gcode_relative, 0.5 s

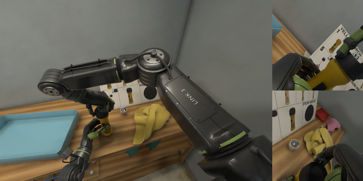R 463 -8 179, -1 0 -100, 12 -99 -1, 55, tips 15 11 125, 23 81 126, 6 80 126, -10 40 66, -22 39 60. L 460 -6 93, 36 -93 0, -93 -36 0, 34, tips 15 -25 124, 22 -74 125, 4 -74 125, -12 -74 122, -28 -71 109. Base. Head -22 38. Camera 102 -32 553, 73 -30 -62, -37 -93 0

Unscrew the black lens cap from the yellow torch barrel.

T1 G91 G1 X0.4 Y-0.3 Z0.0 A-0.2 B-0.2 C16.8 S36.3
T1 M100 (thumb) 0.9 20.9 -3.0
T1 M100 (index) -0.9 -9.3 -1.0
T1 M100 (middle) 0.0 -9.4 -2.3
T1 M100 (ring) 0.0 0.1 -2.5
T1 M100 (little) 0.8 -0.1 -3.0
T2 G91 G1 X0.0 Y0.0 Z0.0 A0.0 B0.0 C0.0 S19.0
